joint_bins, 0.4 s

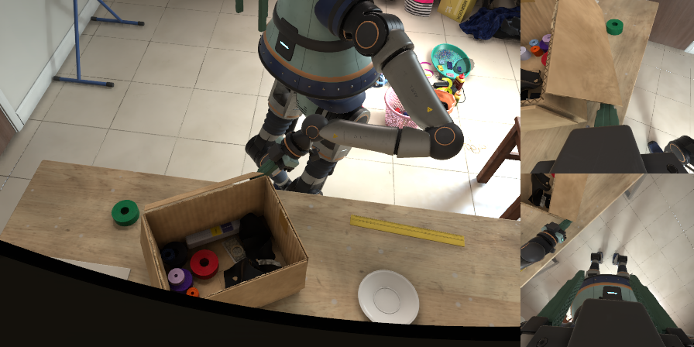R joints 136 7 -87 90 -44 97 -93, 283 32 1251, 0 0 -100, 0 -100 0, 80. L joints 24 73 -52 133 33 -49 50, 408 224 908, 59 -27 -76, -33 -94 8, 0. Torso joints 392. Camera 806 759 1860, -36 -46 -81, -80 60 1

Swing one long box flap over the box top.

128 128 128 128 128 128 128 255 156 144 141 136 220 143 83 1 128
